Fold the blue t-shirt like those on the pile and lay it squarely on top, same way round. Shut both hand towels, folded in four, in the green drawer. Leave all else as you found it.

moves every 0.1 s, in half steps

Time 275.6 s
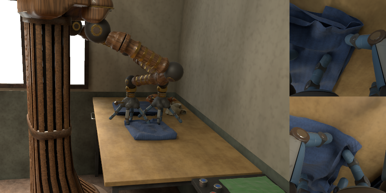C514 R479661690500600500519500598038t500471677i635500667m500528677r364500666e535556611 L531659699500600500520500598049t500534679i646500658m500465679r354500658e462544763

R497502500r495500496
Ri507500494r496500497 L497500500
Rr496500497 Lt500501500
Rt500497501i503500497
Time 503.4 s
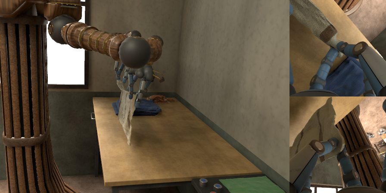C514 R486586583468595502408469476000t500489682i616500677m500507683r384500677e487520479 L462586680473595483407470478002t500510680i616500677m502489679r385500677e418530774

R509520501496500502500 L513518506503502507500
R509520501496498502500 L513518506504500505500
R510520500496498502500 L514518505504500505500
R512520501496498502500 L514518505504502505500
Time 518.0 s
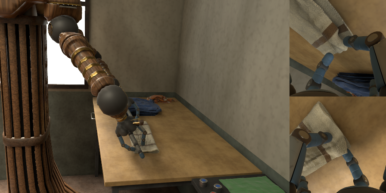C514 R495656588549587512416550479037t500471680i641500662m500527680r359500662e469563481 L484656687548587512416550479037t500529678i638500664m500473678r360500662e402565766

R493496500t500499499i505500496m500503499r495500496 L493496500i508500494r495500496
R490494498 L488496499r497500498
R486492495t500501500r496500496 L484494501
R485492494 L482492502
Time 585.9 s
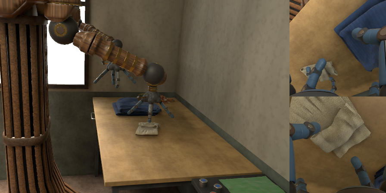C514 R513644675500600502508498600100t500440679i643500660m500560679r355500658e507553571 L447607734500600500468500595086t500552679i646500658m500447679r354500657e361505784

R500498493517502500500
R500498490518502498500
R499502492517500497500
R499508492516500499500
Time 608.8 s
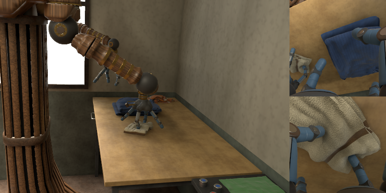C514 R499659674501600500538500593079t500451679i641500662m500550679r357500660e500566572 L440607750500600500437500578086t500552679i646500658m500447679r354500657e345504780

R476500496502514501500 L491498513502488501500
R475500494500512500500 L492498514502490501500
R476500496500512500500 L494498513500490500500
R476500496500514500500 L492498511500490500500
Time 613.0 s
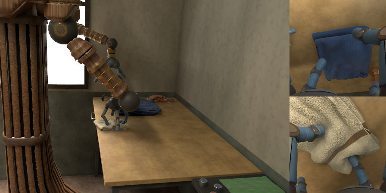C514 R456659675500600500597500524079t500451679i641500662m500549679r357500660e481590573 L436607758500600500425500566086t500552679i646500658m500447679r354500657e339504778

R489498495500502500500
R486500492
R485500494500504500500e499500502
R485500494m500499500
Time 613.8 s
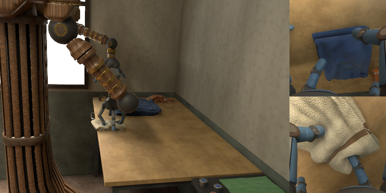C514 R450659673500600499598500520078t500451678i641500662m500549679r357500660e479592573 L436607758500600500425500566086t500552679i646500658m500447679r354500657e339504778

R481498492
R484500491500504500500
R484500491
R483500493500504500500
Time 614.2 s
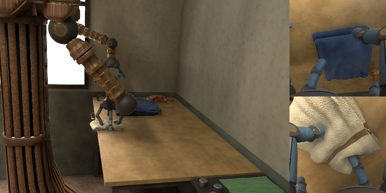C514 R447659671500600499598500518078t500451679i641500662m500549679r357500660e477593572 L436607758500600500425500566086t500552679i646500658m500447679r354500657e339504778

R483500493
R483500493500502500500
R483500493501504498500
R486500492e499502502
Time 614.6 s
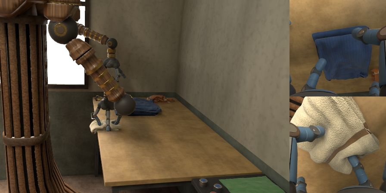C514 R443659670500600500599500515078t500451678i641500662m500549679r357500660e475595571 L436607758500600500425500566086t500552679i646500658m500447679r354500657e339504778

R489500495500502500500
hold
R497500498
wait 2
R500498497
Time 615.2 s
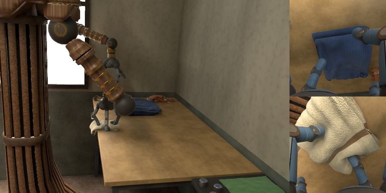C514 R442659670500600500599500514078t500451679i641500662m500549679r357500660e475595571 L436607758500600500425500566086t500552679i646500658m500447679r354500657e339504778

R498496496
R498494496
R500494497
R500494497
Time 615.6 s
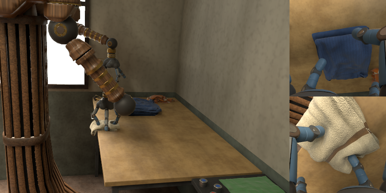C514 R442658670500600500599500514079t500451679i641500662m500549679r357500660e475595571 L436607758500600500425500566086t500552679i646500658m500447679r354500657e339504778

R498494499
R498494499t500501500
R500490497503500500500m500499500
R500478497
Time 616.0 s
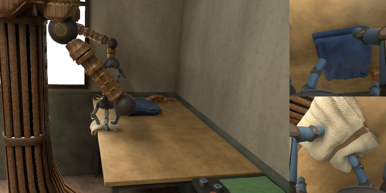C514 R442657670500600500599500514078t500451679i641500662m500549679r357500660e476595571 L436607758500600500425500566086t500552679i646500658m500447679r354500657e339504778

R501464496
R502456494m500499500e513486509
R503454492t500495500i505500496m500506500r497500497e518482510
R504454491t500489500m500511500e529472511
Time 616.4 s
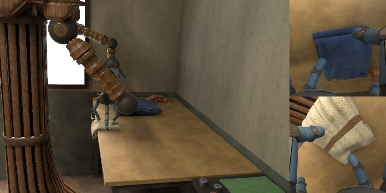C514 R442648669500600501599500514078t500451679i641500662m500548679r357500660e478593571 L436607758500600500425500566086t500552679i646500658m500447679r354500657e339504778

R505454489t500484500i505500496m500516500e542458513
R508456486499496502500t500487500m500514500e551448511
R508458481499492502500e551442507
R509458477500490500500e553440501
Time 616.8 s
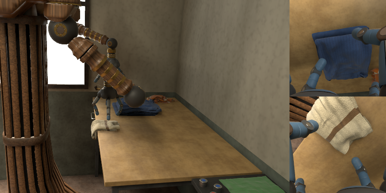C514 R444638666500600501599500517110t500435679i645500659m500564679r355500658e489582572 L436607758500600500425500566086t500552679i646500658m500447679r354500657e339504778

R512458472500488500500i502500498e549438496 L498498496
R516460467499488502500e538452485
R518462461499488502500e526468474
R520464458500488500500e521478466
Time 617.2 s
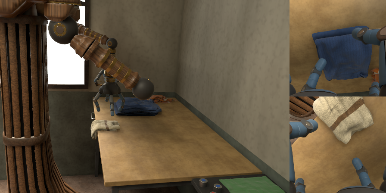C514 R447630660500600501597500526112t500434679i644500659m500566679r354500658e497572568 L436607758500600500425500566086t500552679i646500658m500447679r354500657e339504778

R522466454500490500500e533454467
R523470453497490500500e540438467
R523474453497490500500e530452460
R522478452499490502500e518470454
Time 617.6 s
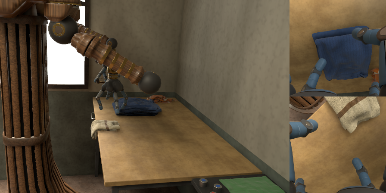C514 R453623650500600501594500534112t500434679i644500659m500566679r354500658e504562559 L436607758500600500425500566086t500552679i646500658m500447679r354500657e339504778

R522480452500490500500
R520484453500492500500
R520486458500494500500
R511492474498496499500
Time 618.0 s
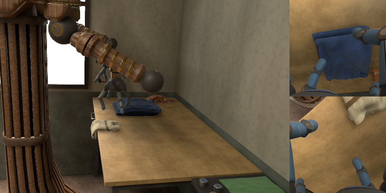C514 R458620640500600501592500540112t500434679i644500659m500566679r354500658e506558547 L436607757500600500425500566086t500552679i646500658m500447679r354500657e339504778

R502498490
hold
hold
hold
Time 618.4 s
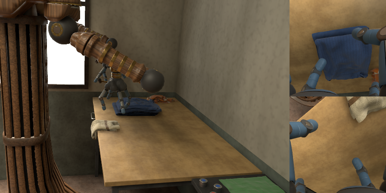C514 R458619639500600500591500541112t500434679i644500659m500566679r354500658e506557547 L436607758500600500425500566086t500552679i646500658m500447679r354500657e339504778

hold
R510496478500496500500 L509492484501508498500t500494500m500505500
R521492459500492500500 L520488475501518498500t500488500m500511500
R527490448502490501500e502474438 L525488468502520497500t500487500m500512500
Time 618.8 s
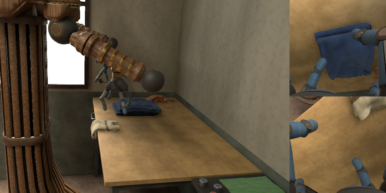C514 R460619635500600500590500543112t500434679i644500659m500566679r354500658e506556541 L439606755501600500429501571076t500547679i646500658m500451679r354500657e342504779

R528490446500490500500e502472438 L526488467501520496500t500487500m500512500
R526490445500490500500e498474437 L526488467501522496500t500487500m500512500
R525490447500490500500e494474435 L525488468501524496500t500487500m500512500
R529490445500490500500e491472433 L526486467501524496500t500494500m500512500
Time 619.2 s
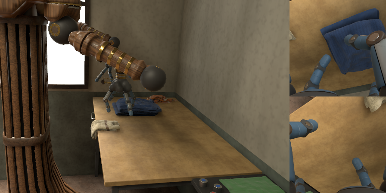C514 R466617625500600501587500549112t500434679i644500659m500566679r354500658e506550526 L444604749504600501440502580049t500532679i646500658m500463679r354500657e347504781

R530490440499490502500e487470432 L527486465501524496500t500497500m500504500
R531490439497488500500e486468429 L528486463501524496500t500495498i498500501m500505498r501500501
R531490439498488499500e483466430 L530486465501526496500t500497500i500501500m500503500r501500500
R532490437500488500500e477466428 L530488465501526496500t500498499i500501500m500503499
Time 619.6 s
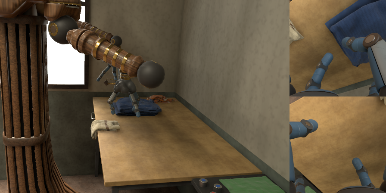C514 R474615611500600500582500558112t500434679i644500659m500566679r354500658e502543510 L451601741507600500459503591032t500525678i645500658m500472678r355500658e355503782

R533490435500488500500e473464427 L529488462501526496500t500497499i498500502m500506498r501500501
R533488435500488500500e470462428 L529486462501528496500t500499500i500499500m499500500r497500497
R531488434500488500500e466462430 L529486462501528496500t500497499i499499501m500503499r496500496
R531488434500488500500 L529486459502528494500t500502501i502500499m500499502r496500496
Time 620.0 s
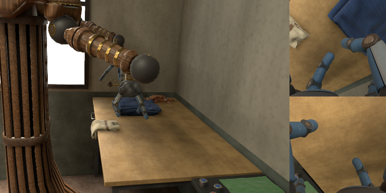C514 R481612597499600501576500566112t500434679i644500659m500566679r354500658e495535493 L458598733510600499479503598028t500523678i645500659m500475678r358500661e363502784

R531488434498486499500 L529488459502530494500t500499500i501500500m500501500r496500497
R534490434498486499500 L529488459501530496500t500497499i496500503m500505498r498500498
R534490434500488500500 L530488460501530496500t500501500i500501500m500500501r495500496e547498503
R531488434500488500500 L531490459502530494500i502500498m500499501e550494501
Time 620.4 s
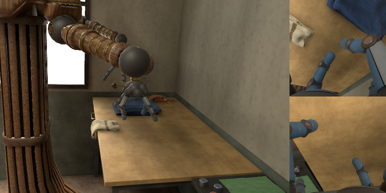C514 R489610583499600500568500573112t500434679i644500659m500566679r354500658e485527479 L465596725513599497502503600024t500521678i643500660m500478677r356500660e373502784

R530488433500488500500 L530490457500530493500r498500498
R525488432498490499500e454462451 L527490458499530494500
R522488430498490499500e452462454 L526492460501530496500
R516490428500490500500e445470457 L527494458505530493500
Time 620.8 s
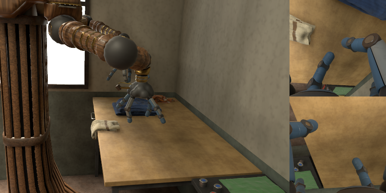C514 R495608568500600500561500579112t500434679i644500659m500566679r354500658e474519467 L472594716516599494525501597029t500524678i646500657m500475679r355500658e383502784

R513490429500490500500e442474457 L525494457507530490500
R507488427500490500500e438472456 L525492457507530490500
R501488425500492500500e435468460 L525492457507530490500
R498490426498492499500 L525494457509530491500
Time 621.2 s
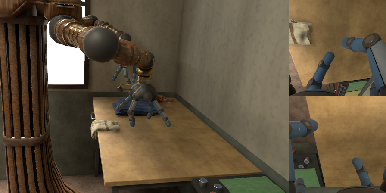C514 R497606552499600501555500583112t500434679i644500659m500566679r354500658e459512457 L479593706521598495547494588029t500524678i646500657m500475679r354500658e394501783

R496490426498490499500 L524494458509530491500
R493490427500492500500 L524494458507530490500
R491488425500492500500 L524494458508530489500
R487490428498492499500 L523494460508530489500
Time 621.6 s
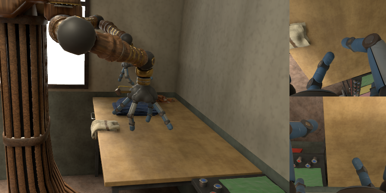C514 R497604537499600500550500587112t500434679i644500659m500566679r354500658e443507450 L484592698526596496563486576029t500524678i646500657m500475679r354500658e405500781

R484490428498492499500e432470479 L524494463507530490500
R485490431500492500500 L524496463509528491500
R484490433500492500500 L524496463509528491500
R483492434498492499500 L522496462507528490500
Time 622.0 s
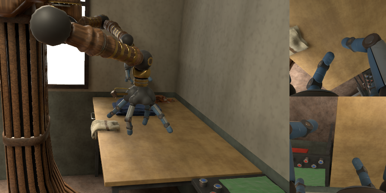C514 R494602522499600500544500590112t500434679i644500659m500566679r354500658e426501445 L490591689532595496577477559029t500524678i646500657m500475679r354500658e415499777

R482492439498494499500 L521494463507528490500
R480492442500494500500 L520494465506528492500
R481490443500494500500 L521496466506528492500
R482492446500494500500e457468502 L519498467507526490500
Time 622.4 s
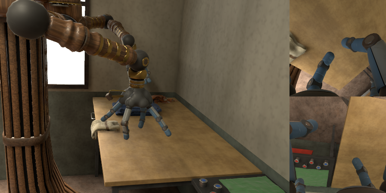C514 R490600508500600501539500592112t500434679i644500659m500566679r354500658e412498444 L496590681537593493586469540029t500524678i646500657m500475679r354500658e423498774

R484492452498494499500e483428510 L517496468507524490500e534490480
R489494470e498434510 L519496469506526492500
Re504470505 L518496471507526493500
L518498471507524493500
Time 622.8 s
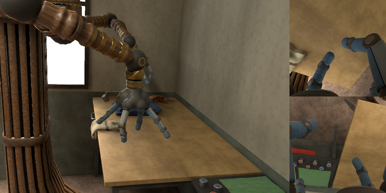C514 R488600499500600500536500593112t500434679i644500659m500566679r354500658e409487445 L501590673541591491590461517029t500524678i646500657m500475679r354500658e430496770

L516496470506524492500
L515498471506524492500
L514498473506524492500
L513498475505522493500
